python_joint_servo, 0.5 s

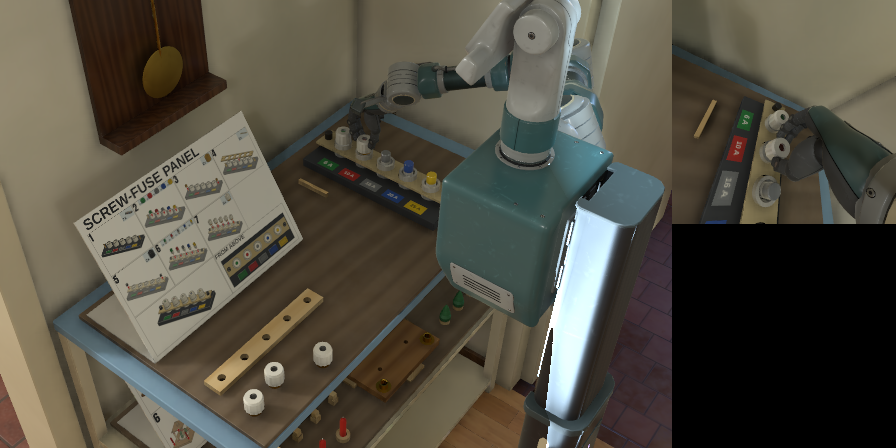R joints 58 65 -77 89 45 -48 57, 593 -375 103, 0 0 -100, 96 -29 0, 27, tips 15 25 124, 24 68 125, 6 67 125, -9 41 58, -21 41 52. Torso joints 759. Base. Camera -354 931 1309, 46 -58 -67, -79 -62 0
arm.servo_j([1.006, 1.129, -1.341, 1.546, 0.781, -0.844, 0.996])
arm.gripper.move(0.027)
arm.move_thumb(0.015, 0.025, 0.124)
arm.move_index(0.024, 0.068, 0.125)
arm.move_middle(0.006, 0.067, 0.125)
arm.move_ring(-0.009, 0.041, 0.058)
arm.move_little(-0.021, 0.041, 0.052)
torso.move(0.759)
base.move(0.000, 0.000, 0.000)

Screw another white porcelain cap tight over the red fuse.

arm.servo_j([1.015, 0.821, -1.229, 1.339, 0.614, -1.626, 1.916])
arm.gripper.move(0.012)
arm.move_thumb(0.017, 0.044, 0.119)
arm.move_index(0.023, 0.059, 0.123)
arm.move_middle(0.006, 0.059, 0.122)
arm.move_ring(-0.010, 0.042, 0.056)
arm.move_little(-0.021, 0.042, 0.051)
